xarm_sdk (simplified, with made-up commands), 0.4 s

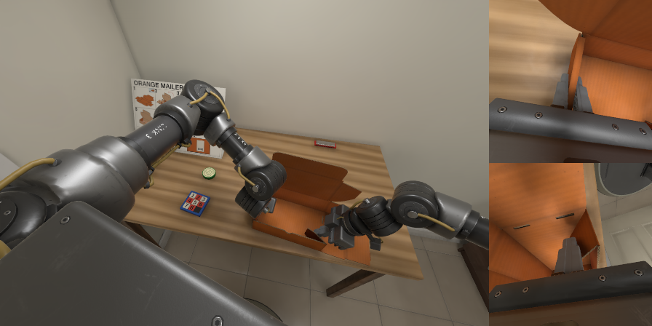R 450 -62 51, -5 43 -90, -99 -12 -1, 0. L 475 151 44, 49 6 -87, 12 -99 0, 9. Base. Head 27 49. Camera 120 35 687, 58 29 -76, 45 -89 0
right.set_servo_cartesian([450.4, -61.5, 50.9, -179.6, 25.7, -82.8])
right.set_gripper_position(0)
left.set_servo_cartesian([474.8, 150.7, 43.9, -180.0, -29.8, 7.0])
left.set_gripper_position(70)
base.move(0.0, 0.0, 0.0)
head.move(26.9, 49.3)

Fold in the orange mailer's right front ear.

right.set_servo_cartesian([422.4, -42.1, 51.1, -179.2, 23.1, -82.7])
left.set_servo_cartesian([474.4, 150.2, 43.4, -180.0, -29.8, 6.9])
left.set_gripper_position(51)
base.move(0.1, 0.0, 0.0)
